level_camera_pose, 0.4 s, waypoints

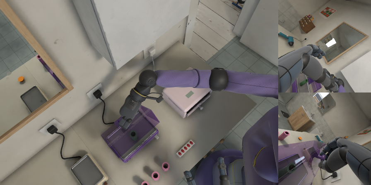R -124 872 274, -39 90 -20, -43 -37 -82, 11, tips 15 25 105, 26 51 106, 7 51 106. L 128 683 74, -36 -13 92, 93 -1 36, 83, tips 17 11 104, 26 -92 107, 7 -92 107. Camera 2011, -7 91 42, 100 8 0
R469718318461590480457463418011t500500500i500500500m500500500 L532671268464487592593499536083t500500500i500500500m500500500

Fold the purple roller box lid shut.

R474724313473596505441487420000t502512497i500492497m500496499
